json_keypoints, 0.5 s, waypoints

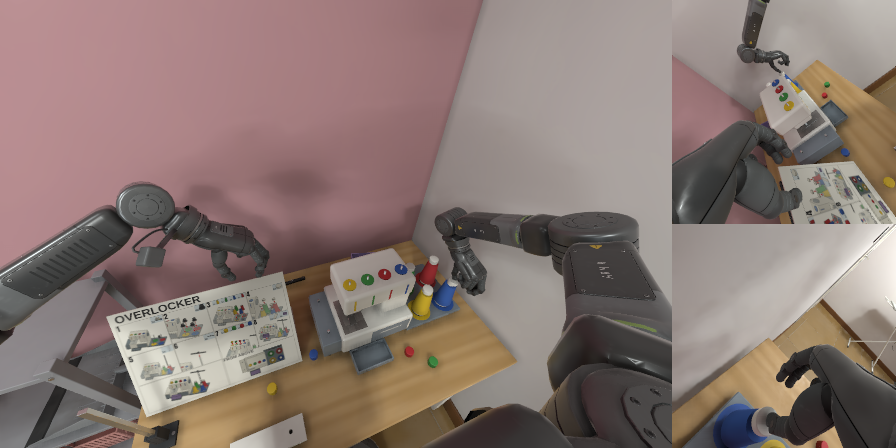R 342 -562 169, 1 -1 -100, -97 -26 -1, 40, tips 15 19 124, 24 74 125, 6 75 126, -10 40 66, -21 39 60. L 432 56 379, 0 2 -100, 1 100 2, 39, tips 15 -20 125, 23 -75 126, 6 -74 125, -10 -40 66, -22 -39 60. Base. Camera 72 -30 780, 72 -26 -64, -33 -94 0
{"right": {"points": [340.5, -560.1, 289.0, 371.2, -554.1, 169.4, 313.3, -569.4, 168.7], "thumb": [15.0, 19.5, 124.2], "index": [24.0, 74.1, 125.4], "middle": [6.3, 74.7, 125.7], "ring": [-10.0, 40.4, 66.4], "little": [-21.2, 38.9, 59.7]}, "left": {"points": [432.7, 53.6, 499.3, 432.3, 85.9, 379.9, 431.8, 26.4, 378.7], "thumb": [15.2, -19.9, 124.9], "index": [23.5, -74.6, 125.8], "middle": [6.4, -74.2, 125.5], "ring": [-9.9, -40.4, 66.2], "little": [-21.6, -38.7, 59.5]}, "base": [0.0, 0.0, 0.000]}

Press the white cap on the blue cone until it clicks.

{"right": {"points": [340.1, -558.6, 271.7, 370.4, -552.5, 151.9, 312.7, -567.7, 151.4], "thumb": [15.1, 18.3, 124.4], "index": [24.0, 73.3, 125.4], "middle": [6.2, 74.2, 125.3], "ring": [-10.0, 40.5, 65.8], "little": [-20.8, 39.0, 59.9]}, "left": {"points": [431.7, 55.6, 499.5, 431.4, 87.6, 380.1, 430.9, 28.3, 378.9], "thumb": [14.6, -20.3, 124.9], "index": [23.3, -75.2, 125.8], "middle": [6.4, -74.4, 125.5], "ring": [-9.9, -40.5, 66.3], "little": [-21.4, -38.7, 59.5]}, "base": [0.0, -0.1, 0.000]}
